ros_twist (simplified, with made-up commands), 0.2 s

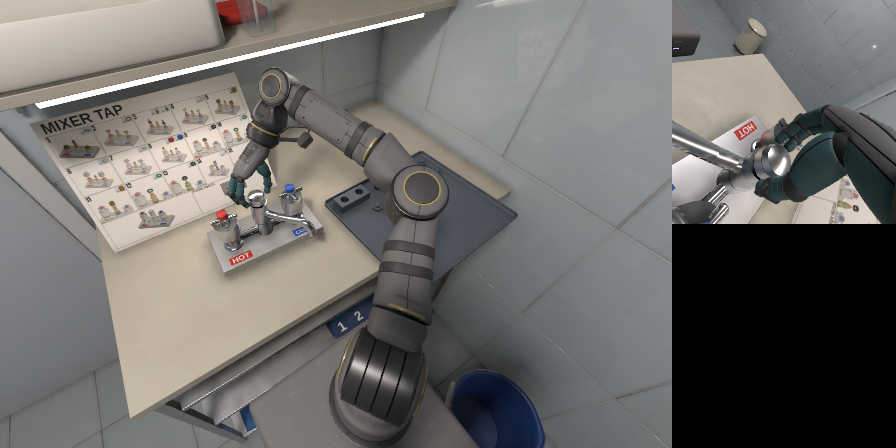R 479 -4 139, 0 1 -100, -15 99 1, 43, tips 12 11 105, 20 67 105, 5 67 105. Base. Head -34 50. Camera 4 115 591, 53 -36 -77, -56 -83 0

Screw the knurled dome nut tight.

twist: {linear: {x: 0.000, y: 0.000, z: 0.000}, angular: {x: 0.00, y: 0.00, z: 0.00}}
gripper: {position: 0.044}
thumb: {thumb_x: 0.000, thumb_y: 0.000, thumb_z: 0.000}
index: {index_x: 0.000, index_y: 0.000, index_z: 0.000}
middle: {middle_x: 0.000, middle_y: 0.000, middle_z: 0.000}
cmd_vel: {linear: {x: 0.000, y: 0.000}, angular: {z: 0.00}}
head: {pan: 0.00, tilt: 0.00}
